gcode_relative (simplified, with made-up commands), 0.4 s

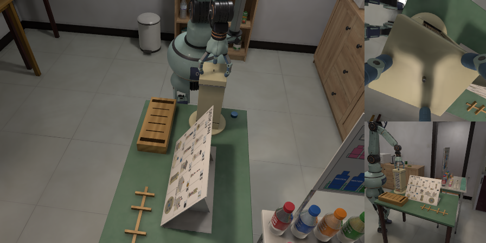R 326 -30 338, 0 0 -100, 94 -34 0, 100, tips 0 -55 147, 51 30 146, -51 29 147. Base. Camera 1279 -392 1041, -68 16 -72, 21 98 3

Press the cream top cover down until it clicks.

G91 G1 X0.4 Y-0.2 Z0.0 A0.0 B0.0 C0.0 S87.7
M100 (index) -2.4 -1.9 -0.7
M100 (middle) 1.5 -0.7 -0.7
